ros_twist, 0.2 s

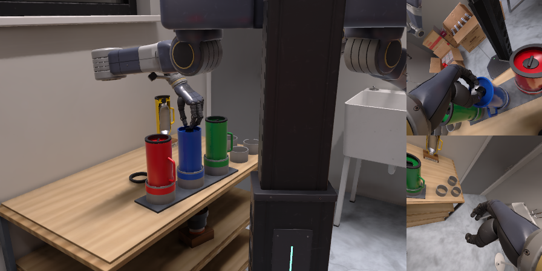R 475 -184 361, 0 0 -100, 96 28 0, 43, tips 15 17 124, 24 76 125, 6 76 125, -10 40 66, -22 39 59. L 415 266 252, 1 1 -100, 60 80 1, 20, tips 15 -29 124, 24 -64 125, 6 -65 125, -10 -40 66, -21 -39 60. Base. Camera -827 140 615, 95 6 -31, 6 -100 -1

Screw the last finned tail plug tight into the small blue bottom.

right_twist: {linear: {x: 0.000, y: 0.000, z: 0.000}, angular: {x: 0.00, y: 0.00, z: 0.00}}
right_gripper: {position: 0.044}
right_thumb: {thumb_x: 0.000, thumb_y: 0.000, thumb_z: 0.000}
right_index: {index_x: 0.000, index_y: 0.000, index_z: 0.000}
right_middle: {middle_x: 0.000, middle_y: 0.000, middle_z: 0.000}
right_ring: {ring_x: 0.000, ring_y: 0.000, ring_z: 0.000}
right_little: {little_x: 0.000, little_y: 0.000, little_z: 0.000}
left_twist: {linear: {x: 0.002, y: 0.001, z: -0.003}, angular: {x: 0.00, y: 0.00, z: 1.85}}
left_gripper: {position: 0.020}
left_thumb: {thumb_x: 0.000, thumb_y: 0.000, thumb_z: 0.000}
left_index: {index_x: 0.000, index_y: 0.000, index_z: 0.000}
left_middle: {middle_x: 0.000, middle_y: 0.000, middle_z: 0.000}
left_ring: {ring_x: 0.000, ring_y: 0.000, ring_z: 0.000}
left_little: {little_x: 0.000, little_y: 0.000, little_z: 0.000}
cmd_vel: {linear: {x: 0.000, y: 0.000}, angular: {z: 0.00}}
